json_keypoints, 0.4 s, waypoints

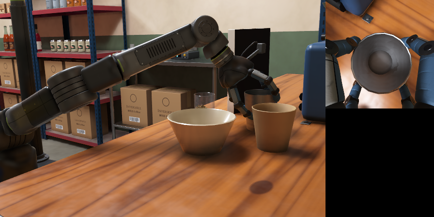R 723 250 1089, 58 24 -78, -22 -87 -44, 93, tips 0 -55 146, 55 2 146, 0 54 147, -51 1 147. Camera 901 -701 1294, -44 87 -22, 90 44 -3
{"arm": {"points": [653.3, 220.6, 1181.7, 735.5, 299.4, 1113.5, 710.7, 200.6, 1063.7], "thumb": [0.0, -55.3, 145.8], "index": [54.5, 2.4, 146.3], "middle": [0.0, 54.1, 146.9], "ring": [-50.6, 1.1, 146.6]}}

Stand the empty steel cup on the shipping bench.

{"arm": {"points": [653.2, 220.5, 1191.0, 739.2, 314.4, 1130.4, 707.1, 185.5, 1065.5], "thumb": [0.0, -71.9, 146.3], "index": [72.2, 0.3, 146.3], "middle": [0.0, 71.7, 146.9], "ring": [-71.7, 0.0, 146.7]}}
